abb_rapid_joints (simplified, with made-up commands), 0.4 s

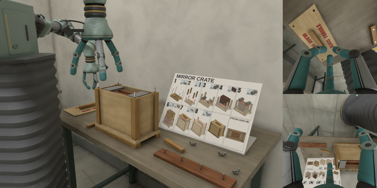R joints 102 46 -90 111 -118 116 96, 455 -219 1159, 0 0 -100, -34 94 0, 142, tips 0 -82 146, 71 41 147, -71 41 147. L joints 51 94 -79 133 -131 80 -23, 255 431 959, 0 0 -100, 73 -69 0, 18, tips 0 17 147, 15 -9 146, -15 -8 147. Torso joints 483. Base. Camera 603 -849 1261, -4 96 -26, 100 4 -1
T_ROB_R: MoveAbsJ [102.3,46.2,-90.0,111.1,-118.1,116.5,96.5], v10, fine, tool0;
T_ROB_R: g_MoveTo 142.1;
T_ROB_R: Set_thumb [0.0,-82.5,146.1];
T_ROB_R: Set_index [71.0,40.8,147.0];
T_ROB_R: Set_middle [-70.8,40.6,147.0];
T_ROB_L: MoveAbsJ [50.5,94.1,-79.0,133.0,-131.0,79.8,-23.1], v10, fine, tool0;
T_ROB_L: g_MoveTo 18.4;
T_ROB_L: Set_thumb [0.0,17.0,146.6];
T_ROB_L: Set_index [15.1,-8.7,146.3];
T_ROB_L: Set_middle [-15.0,-8.4,147.1];
Set_torso [482.7];
Set_base [0.0,0.0,0.0];

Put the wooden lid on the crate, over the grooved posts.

T_ROB_R: MoveAbsJ [102.3,46.2,-90.1,111.0,-118.1,116.5,96.5], v10, fine, tool0;
T_ROB_R: Set_thumb [0.0,-82.4,146.1];
T_ROB_R: Set_index [71.4,40.8,147.3];
T_ROB_R: Set_middle [-71.2,40.7,146.9];
T_ROB_L: MoveAbsJ [42.1,96.9,-89.5,123.9,-131.3,56.9,-22.1], v300, fine, tool0;
T_ROB_L: Set_thumb [0.0,16.9,146.6];
T_ROB_L: Set_index [15.6,-9.3,146.6];
T_ROB_L: Set_middle [-15.0,-8.3,147.1];
